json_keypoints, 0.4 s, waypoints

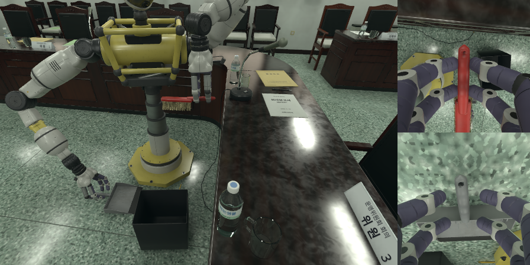R 354 -434 69, 8 36 -93, -98 22 0, 61, tips 29 -44 235, 29 42 234, -29 38 235, -29 -39 235. L 460 309 883, 1 7 -100, 98 -18 -1, 15, tips 30 20 234, 29 -21 234, -29 -21 234, -29 20 234. Camera 1411 183 1359, -80 9 -59, 11 99 1
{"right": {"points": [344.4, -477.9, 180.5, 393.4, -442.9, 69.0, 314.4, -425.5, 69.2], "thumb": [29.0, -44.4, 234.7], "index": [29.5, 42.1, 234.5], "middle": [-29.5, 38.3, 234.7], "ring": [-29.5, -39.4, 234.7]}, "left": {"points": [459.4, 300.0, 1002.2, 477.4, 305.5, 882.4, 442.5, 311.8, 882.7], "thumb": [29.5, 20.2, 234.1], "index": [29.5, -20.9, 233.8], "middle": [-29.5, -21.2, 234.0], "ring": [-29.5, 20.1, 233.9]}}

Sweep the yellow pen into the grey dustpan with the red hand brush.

{"right": {"points": [344.4, -478.5, 182.9, 394.2, -443.7, 71.5, 313.5, -425.9, 71.6], "thumb": [29.0, -44.1, 234.7], "index": [29.5, 44.0, 234.7], "middle": [-29.5, 43.8, 234.1], "ring": [-29.5, -43.4, 234.8]}, "left": {"points": [459.5, 300.7, 1003.0, 470.1, 306.6, 883.2, 449.7, 310.3, 883.4], "thumb": [29.5, 1.3, 226.2], "index": [30.5, 7.0, 221.0], "middle": [-28.5, 4.7, 223.1], "ring": [-28.5, -6.9, 221.9]}}
